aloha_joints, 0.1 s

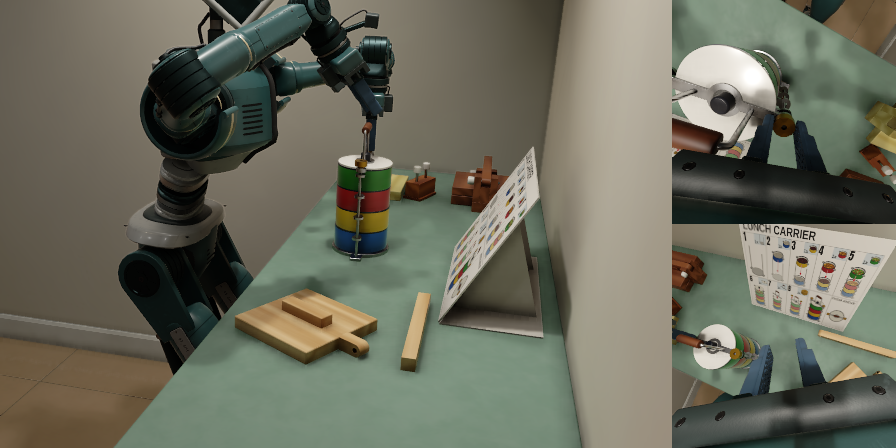R joints 130 64 -90 126 -75 78 36, 397 -182 360, 52 30 -80, 50 -86 0, 30. L joints 98 35 -78 118 -76 102 -84, 358 100 225, 0 0 -100, -19 98 0, 26. Torso joints 390. Base. Camera 602 -1523 590, -18 93 -32, 98 20 4
[1.718, 0.607, -1.362, 2.052, -1.325, 1.772, -1.469, 0.24, 2.275, 1.120, -1.578, 2.198, -1.314, 1.358, 0.634, 0.27, 0.390, 0.000, 0.000, 0.000]

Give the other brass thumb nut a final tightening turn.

[1.734, 0.608, -1.377, 2.053, -1.316, 1.760, -1.523, 0.15, 2.276, 1.119, -1.577, 2.197, -1.313, 1.360, 0.634, 0.27, 0.390, 0.000, 0.000, 0.000]
